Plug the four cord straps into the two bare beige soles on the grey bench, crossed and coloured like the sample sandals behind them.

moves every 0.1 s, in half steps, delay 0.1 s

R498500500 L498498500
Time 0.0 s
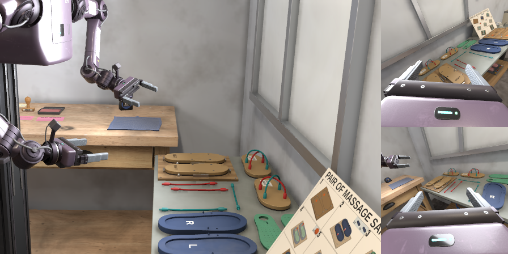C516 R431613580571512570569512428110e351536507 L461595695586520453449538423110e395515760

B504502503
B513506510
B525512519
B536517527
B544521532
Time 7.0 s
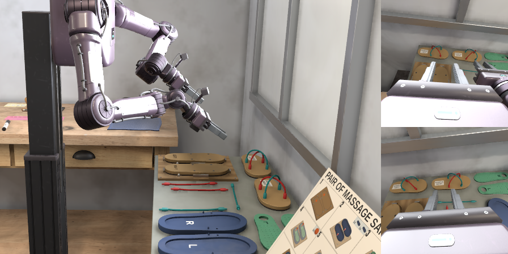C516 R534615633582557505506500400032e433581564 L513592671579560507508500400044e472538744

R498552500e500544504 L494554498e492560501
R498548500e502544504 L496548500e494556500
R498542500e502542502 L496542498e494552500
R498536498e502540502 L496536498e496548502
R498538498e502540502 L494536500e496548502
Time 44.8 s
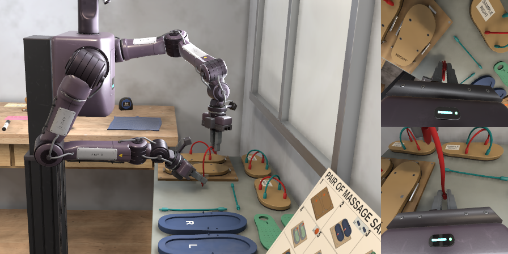C516 R519658637577558527533500406011e388622601 L527632645500600494567496426010e486542706

R495460518500500498500e502502500 L506502534480474503500
R493462520e505506492 L504504538480474505500
R492466525502500498500e506504500 L503506542482472505500
R490472531e508504501 L501510546482472507500
R488478533500500498500e510504499 L499514550480474507500
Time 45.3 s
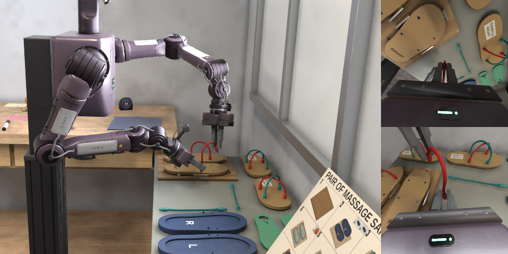C516 R517648643577557528533500406011e388621601 L529633655500597476585487448010e484547726

R488484537e508502507 L499518554481474509500
R488490539500500498500e510504507 L500522556481474509500
R489494541e512506503 L498526556483474509500
R486496539502500498500e514508501 L495528554483476511500
R486498539e514506503 L493526553481476513500
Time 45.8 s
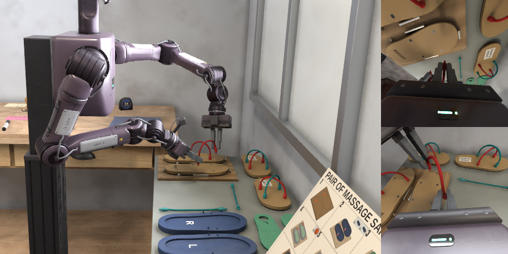C516 R514645654578556528534500406011e390622601 L529640671500591459596488474010e476555745

R486502539e516506503 L489526549481474513500
R488506537500500498500e516506503 L487526543483476513500
R490514529e510504505 L486530535485480513500
R491520519e504502506 L489530523489484511500
R495520510502500500500e502500502 L493524510492490506500
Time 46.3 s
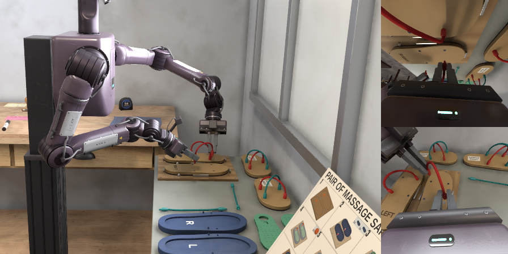C516 R511647664579555528533500406011e393624602 L527648684499583444600498496010e466563757

R498514502e502500500 L496516502
R498510498e504502500 L498510498
R498508498 L498506498
R498504498 L498504498
R498502498 L498502498
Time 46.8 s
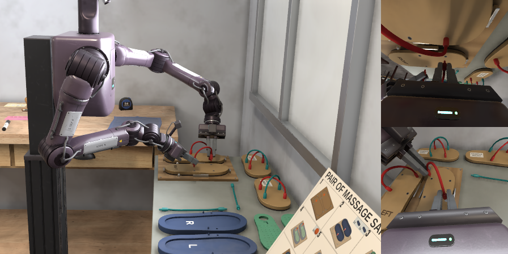C516 R511651665579555528533500406011e393624602 L526652684499582442600500499010e465566758

R498502498 L498502498
R498502498
L498500498
R498500498
hold
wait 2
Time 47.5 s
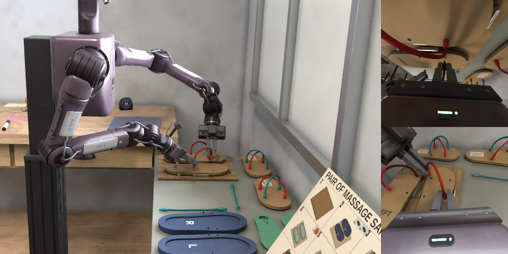C516 R511652665579555528533500406011e393624602 L526653685499582442600500499010e465567758

hold
L498498496
R498498496 L500498494
hold
L498498498
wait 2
R500504498500502498500 L500504498
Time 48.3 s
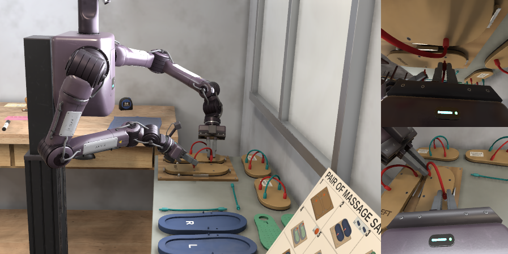C516 R511652665579555528533500406011e393624601 L526653684499582442600500499010e465567757

R502508496 L502508498500500498500
R502512496500500498500 L500512498
R500512496 L498514498
R498512498 L498514498
R498514498 L498512498
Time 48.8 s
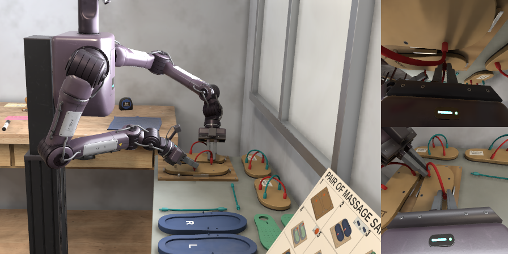C516 R511655665580554528533500406011e393624601 L527656684500581442600499499011e465568757

R498518496 L498516500
R498522496 L498520500
R498528496 L498526500
R496534496e497498508 L498530500
Re495498510 L498524500
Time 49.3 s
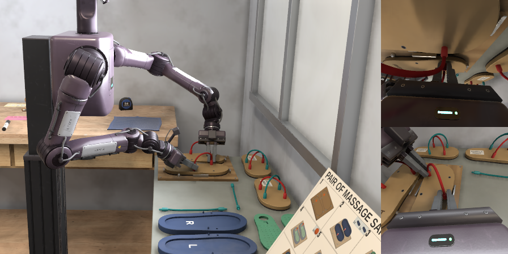C516 R511657665581551528533500406011e393624600 L527658684500581441600499499011e466570756

R496526496
L498522500506500502500
hold
R496524496
R498516496 L498512500
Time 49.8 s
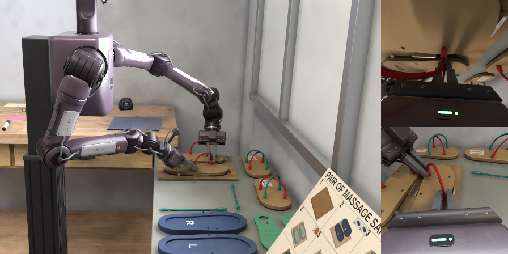C516 R511657665581551528533500406011e392623602 L527659684500581441600499498011e466570755

R498508496 L498504500
R498498496 L498496498
R498492496 L498490498
R498494496 L498492498
R496502496 L496500498
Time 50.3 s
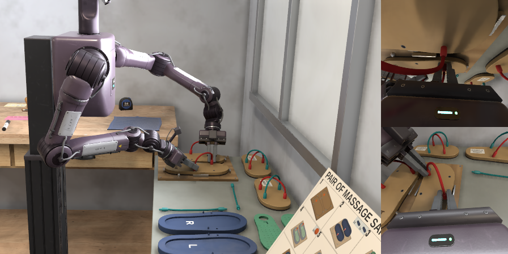C516 R511656665580554528533500406011e392623602 L527658684499582442600500498010e466569756

hold
R498502498
hold
hold
R498500498500500500521 L498500498500500500534
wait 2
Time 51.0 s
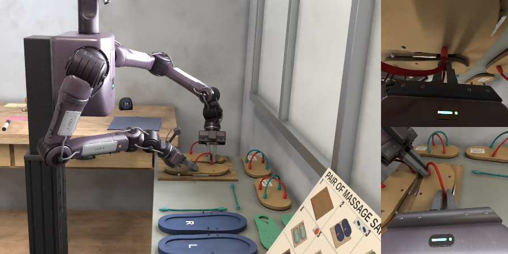C516 R511657665580554528533500406011e392623602 L527658684499582442600500499010e466569756

L498498498
hold
hold
hold
hold
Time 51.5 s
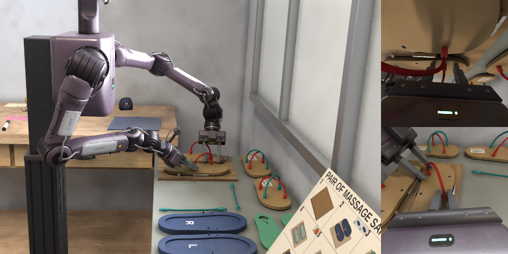C516 R511657665580554528533500406023e392623602 L527658684499582442600500499044e466569756

hold
hold
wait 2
R490490495 L498490504
R471474488 L499474512
R466458476496498498500 L497456518
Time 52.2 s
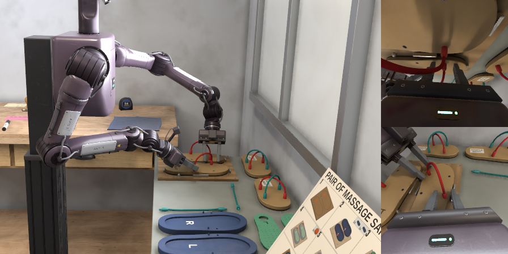C516 R510656664580554527533500406032e391623602 L527657685499582442600500499044e465569756

R478450463490492497500e486496469 L495440520
R501450448482488493500e505504460 L491434515
R528458438475484492500 L488436503
R544466431471480490500 L488444495
R546472431471480490500 L490456493
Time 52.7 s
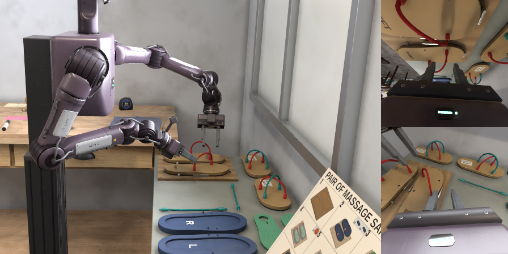C516 R510643651580554527542483411032e389622593 L525641689500582442600500499044e461562762

R540476437475482492500 L492472493e496482502
R531480448479486491500 L496488496e504490500
R520488467467480488500e533506454 L498496498
R509494485445464481500e546500437
R500496496428450474500e553494425
